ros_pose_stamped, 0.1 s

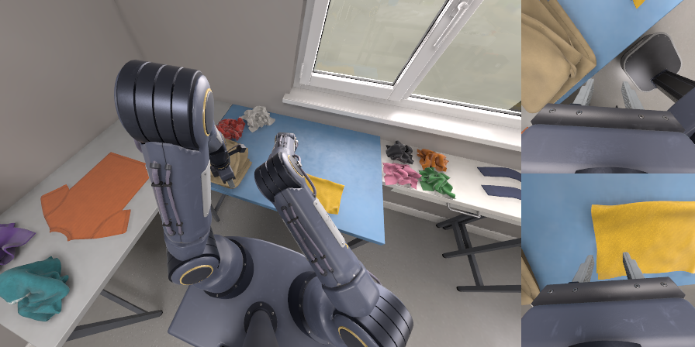R 524 69 842, 0 -6 -100, 0 -100 6, 53. L 359 266 942, 6 -6 -100, -71 -70 0, 51. Base. Camera 40 24 1555, 53 18 -83, 32 -95 0
right_pose: {position: {x: 0.5240, y: 0.0691, z: 0.8415}, orientation: {x: 1.000, y: -0.001, z: -0.001, w: 0.031}}
right_gripper: {position: 0.0532}
left_pose: {position: {x: 0.3588, y: 0.2660, z: 0.9420}, orientation: {x: 0.922, y: -0.384, z: 0.040, w: 0.018}}
left_gripper: {position: 0.0512}
base: {forward: 0.0000, left: 0.0000, turn_left: 0.000}

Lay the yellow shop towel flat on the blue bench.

right_pose: {position: {x: 0.5236, y: 0.0703, z: 0.8367}, orientation: {x: 1.000, y: -0.001, z: -0.001, w: 0.031}}
base: {forward: 0.0000, left: -0.0001, turn_left: 0.000}
